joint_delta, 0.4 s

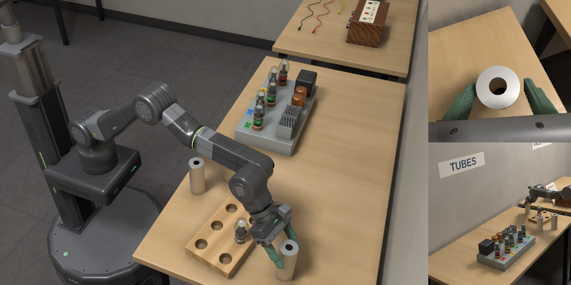R joints 13 60 32 -4 49 6, 872 -259 100, 60 -18 -78, -29 -96 0, 68. Torso joints 296. Base. Camera 939 -892 1029, -30 69 -66, 92 39 -1

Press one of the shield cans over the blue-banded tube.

R500501498501502500470 B500500500
